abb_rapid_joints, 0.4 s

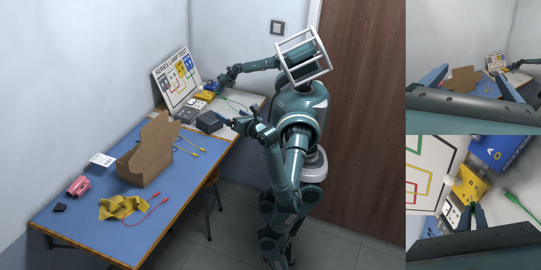R joints 18 84 -39 68 -69 33 -149, 463 -654 86, 61 -3 -79, -70 -47 -53, 11. L joints 13 64 53 120 -59 75 -22, 329 337 550, 68 -73 -7, -72 -65 -25, 110. Torso joints 443. Base. Camera 267 1760 1460, 10 -81 -58, -99 -12 0
T_ROB_R: MoveAbsJ [18.2,84.2,-39.5,68.3,-68.6,32.8,-149.3], vmax, fine, tool0;
T_ROB_R: g_MoveTo 11.1;
T_ROB_L: MoveAbsJ [13.4,64.0,53.3,120.2,-58.9,75.4,-21.8], vmax, fine, tool0;
T_ROB_L: g_MoveTo 110.0;
Set_torso [443.3];
Set_base [0.0,0.0,0.0];

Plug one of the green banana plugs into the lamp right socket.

T_ROB_R: MoveAbsJ [13.8,85.6,-39.2,69.1,-55.9,25.4,-142.0], vmax, fine, tool0;
T_ROB_R: g_MoveTo 0.0;
